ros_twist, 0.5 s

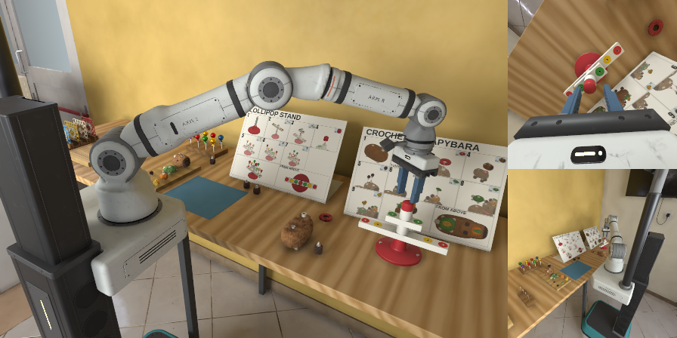R 427 -635 187, 0 0 -100, 69 73 0, 42. Base. Camera -457 -675 631, 79 45 -43, 49 -87 -1

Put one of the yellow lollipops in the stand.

twist: {linear: {x: 0.054, y: 0.205, z: 0.042}, angular: {x: -0.02, y: 0.02, z: 0.35}}
gripper: {position: 0.042}
cmd_vel: {linear: {x: 0.000, y: 0.000}, angular: {z: 0.000}}
